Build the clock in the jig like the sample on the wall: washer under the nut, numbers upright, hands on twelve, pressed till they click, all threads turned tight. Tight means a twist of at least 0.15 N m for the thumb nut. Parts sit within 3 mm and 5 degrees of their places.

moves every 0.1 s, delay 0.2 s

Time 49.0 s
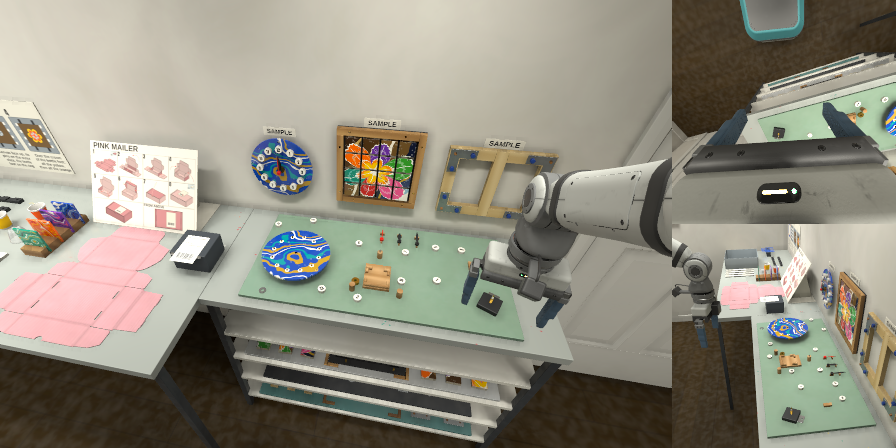C541 R572627334500600500408500538110e553522255 E523540

hold
B500500504
B500500514
B500500530
R499500500 B500500548
B501500565
B501501580
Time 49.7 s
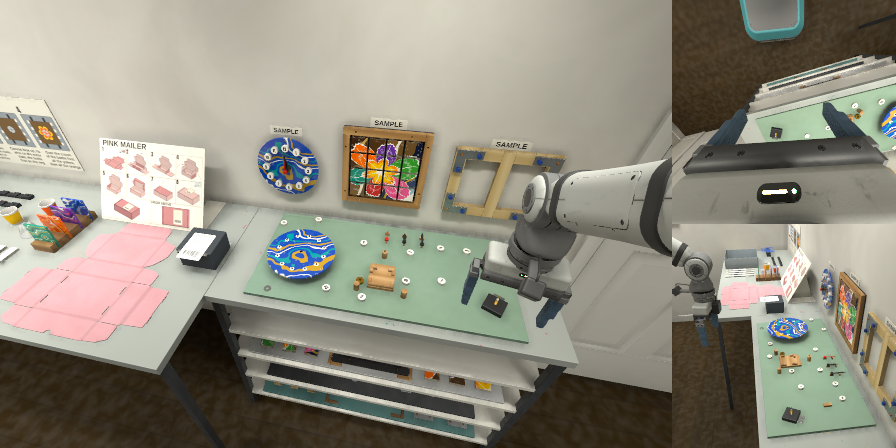C541 R572627334500600500408500538110e553522255 E523540

R499500500 B501501591
B501501599
B501502605
R499500501 B502503608
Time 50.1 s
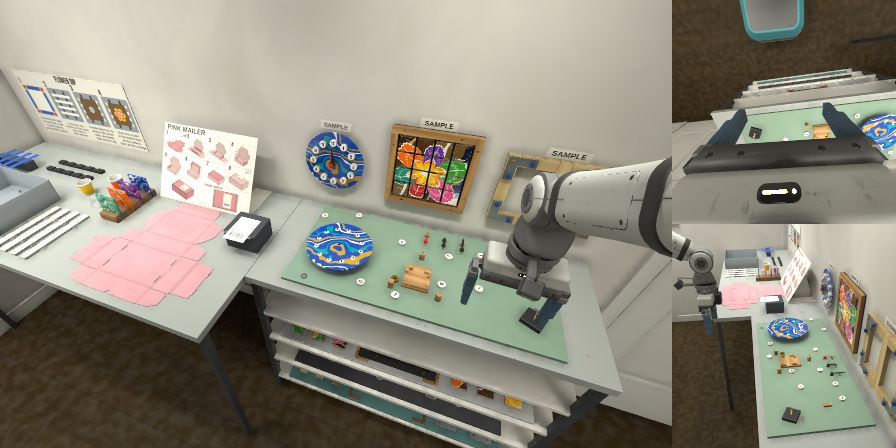C541 R572627334500600500408500538110e553522255 E523540

R499500501500499500500 B502503607
B501503601
R501500499500500500500 B501505589
B501506576
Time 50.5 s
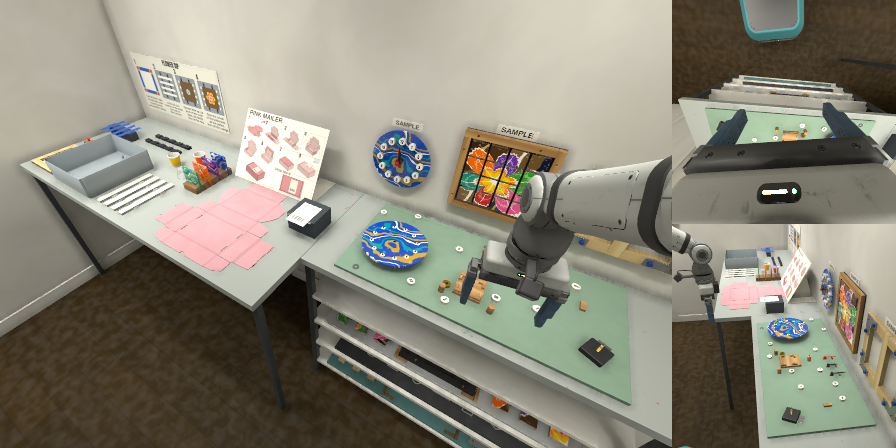C541 R572627334500600500407500537110e553522255 E523540

B500506559
R501500500 B499506539
B501507524
R501500500 B507507515
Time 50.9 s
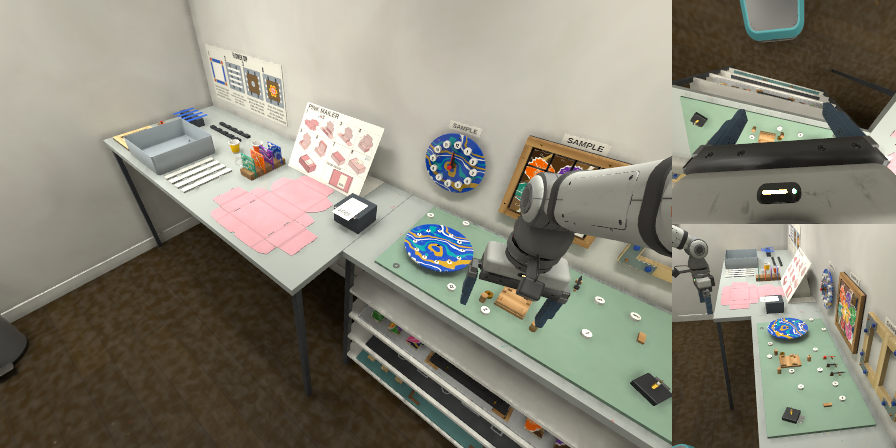C541 R572627334500600500407500538110e553522255 E523540

B516507512
B525507508
R501500501 B534506502
B541505498
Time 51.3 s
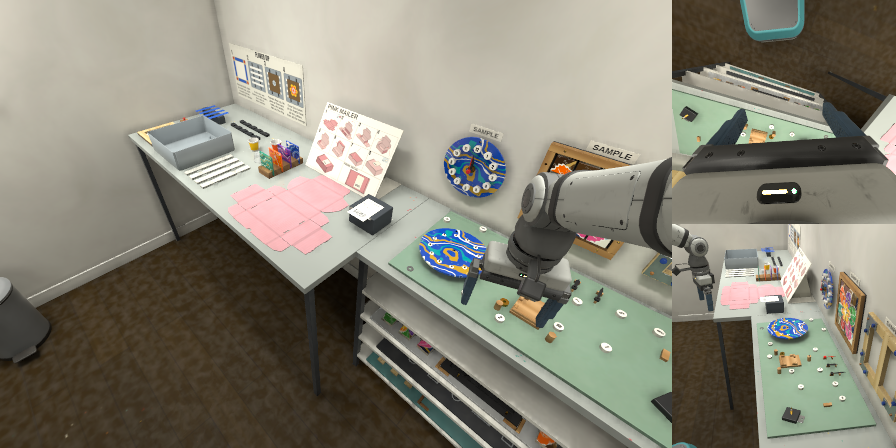C541 R572627334500600500407500538110e553522256 E523540

B547504499
B550503501
B551503503
B551503505
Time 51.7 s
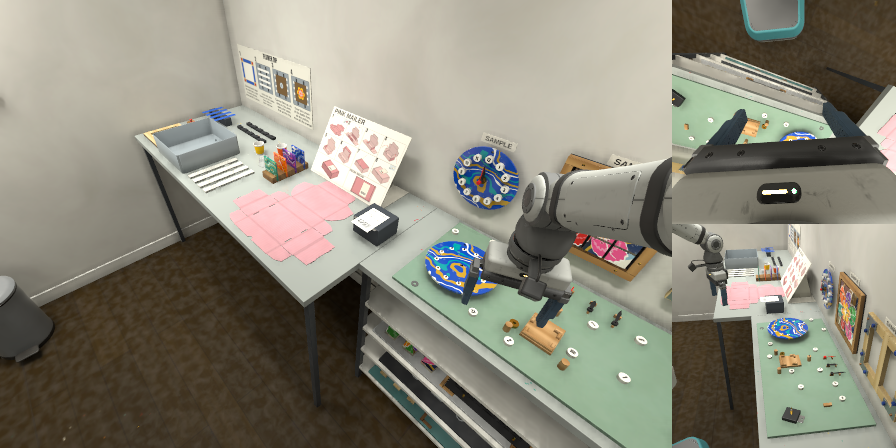C541 R573627334500600500407500538110e553522255 E523540

B549503506
B544503506
B538503505
B531503502
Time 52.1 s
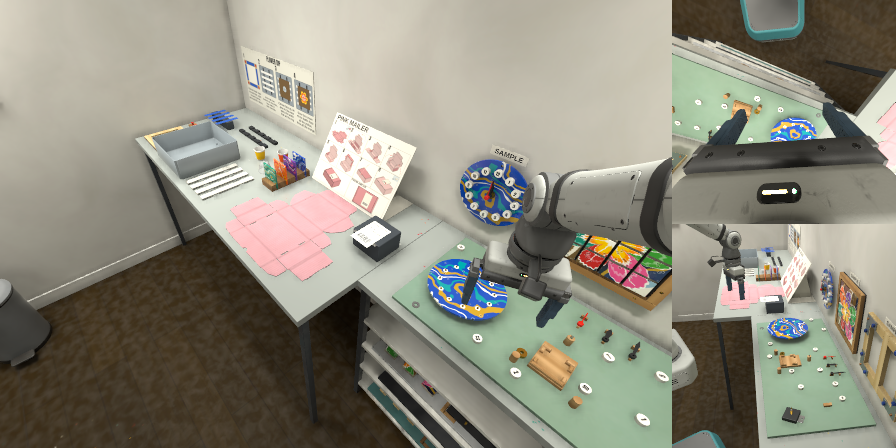C541 R572627334500600500407500538110e553522255 E523540

B522504497
B512504495
B505504491
R499499498 B503504482
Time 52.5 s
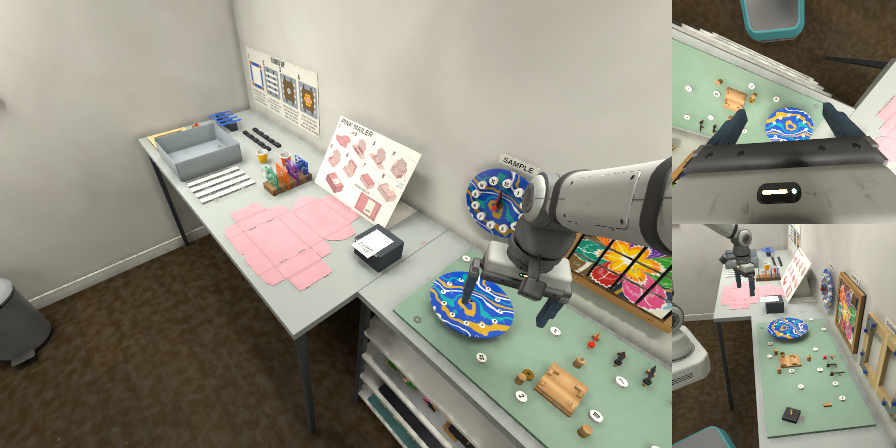C541 R572627334500600500407500538110e553522255 E523540

R500500500500501500500 B503504468
B503504452
R501500500 B504503435
R501500499 B505503419
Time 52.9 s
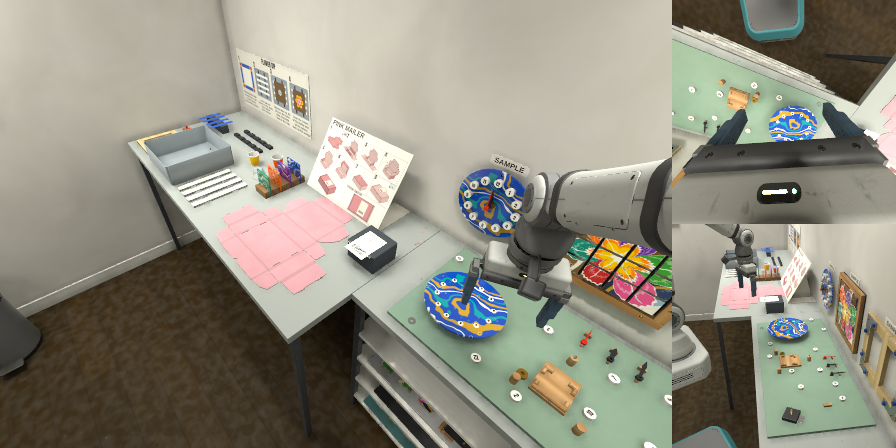C541 R572627334500600500408500538110e553522255 E523540

B506503407
R501500500 B507503397
B508502389
B509501387
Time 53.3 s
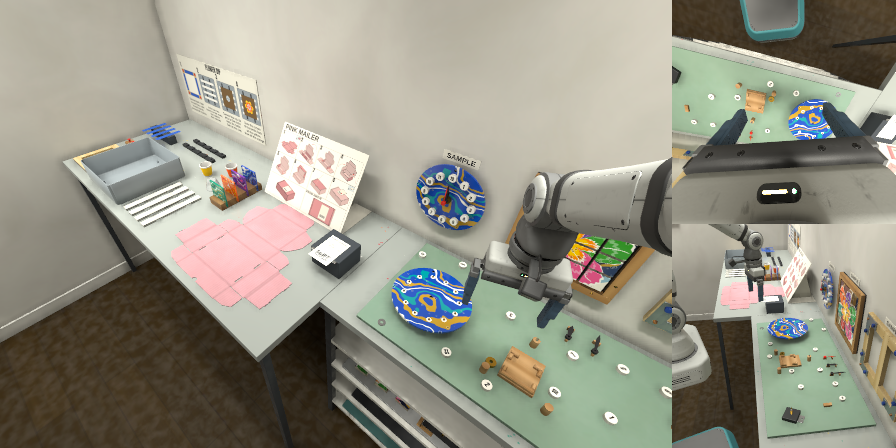C541 R573627334500600500408500538110e553522255 E523540

R502501500 B507503388
B506501395
B507498410
B505498421
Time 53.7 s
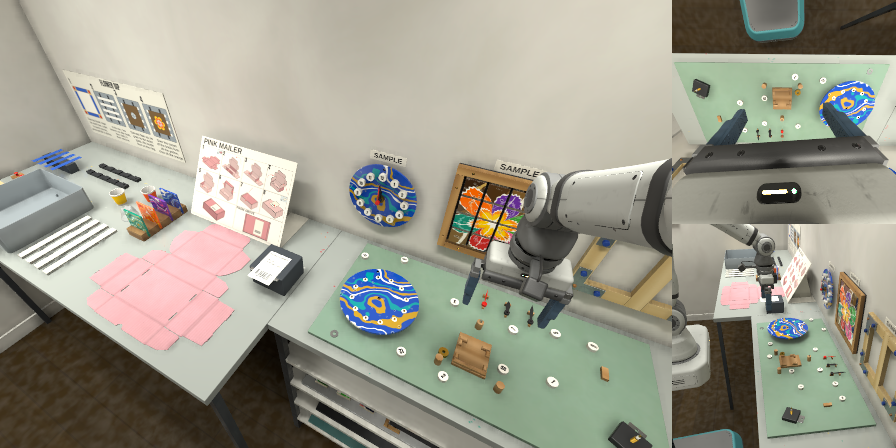C541 R573626334500600500408500538110e554522255 E523540

R498500500 B503499435
B503496455
R501500501
hold
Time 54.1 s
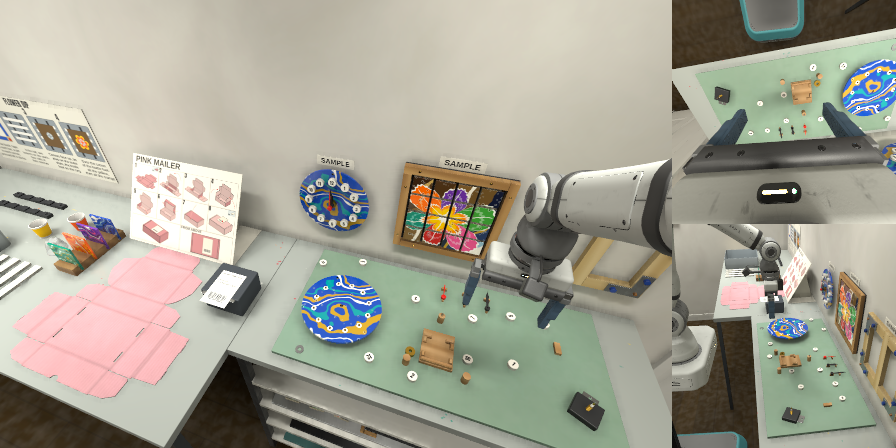C541 R573627334500600500408500538110e553522255 E523540

R497499499
R499500500
hold
hold
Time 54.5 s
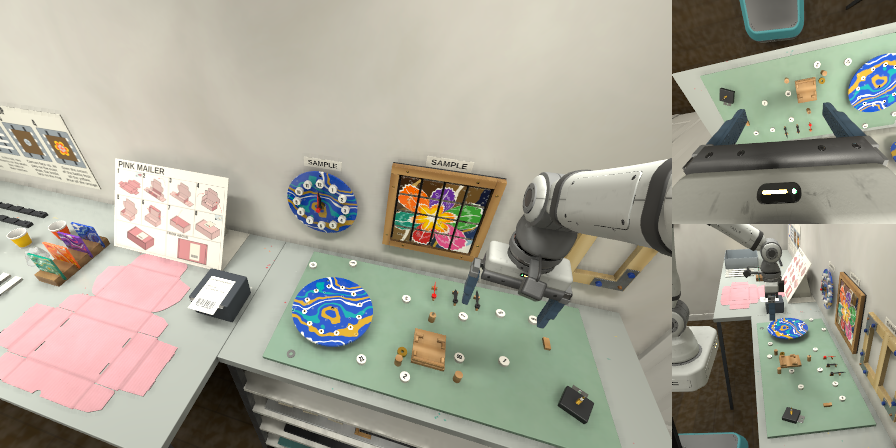C541 R573627334500600500408500538110e553522255 E523540

hold
hold
hold
hold
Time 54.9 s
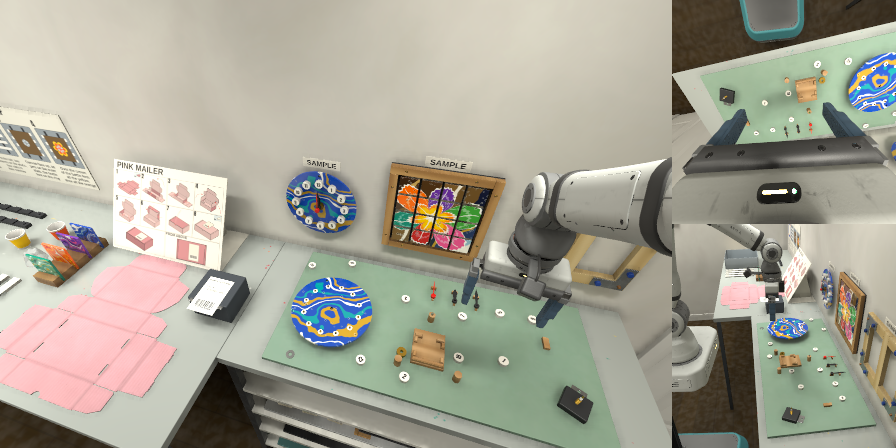C541 R572627334500600500408500538110e553522255 E523540

B500500500
E488505
E462517
E430531
E405542
